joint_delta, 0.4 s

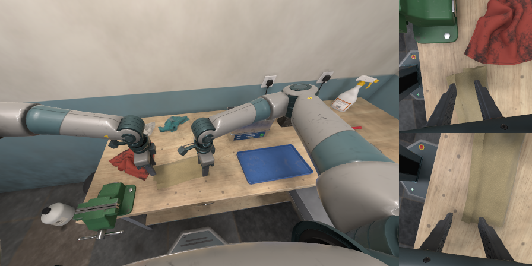R joints 83 26 -102 127 75 -82 3, 428 -68 994, 0 -1 -100, 99 16 -1, 57. L joints 92 39 -111 129 -101 74 8, 447 162 1013, -1 0 -100, 99 11 -1, 40. Torso joints 855. Base. Head -8 48. Camera 134 -10 1578, 66 -9 -75, -14 -99 0

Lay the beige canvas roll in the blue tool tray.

R499445513421520501474510 L511516515363556494317503 B500500500
